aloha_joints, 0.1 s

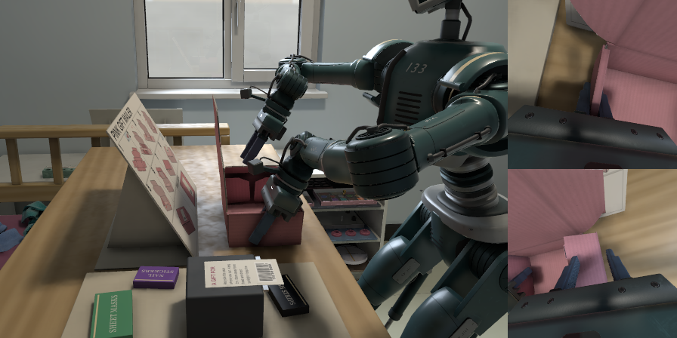R joints 85 49 -88 131 56 -84 85, 437 -143 119, 52 5 -85, 0 -100 -6, 50. L joints 81 35 -102 121 44 -80 94, 444 100 24, 50 0 -87, 1 -100 0, 9. Torso joints 337. Base. Camera 556 990 458, -11 -94 -31, -99 11 2
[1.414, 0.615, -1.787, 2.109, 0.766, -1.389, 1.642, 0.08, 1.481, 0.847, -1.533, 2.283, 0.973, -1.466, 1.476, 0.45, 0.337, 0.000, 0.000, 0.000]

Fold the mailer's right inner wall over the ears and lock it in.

[1.411, 0.614, -1.792, 2.113, 0.746, -1.383, 1.645, 0.06, 1.464, 0.734, -1.569, 2.244, 0.909, -1.531, 1.531, 0.53, 0.337, 0.000, 0.000, 0.000]
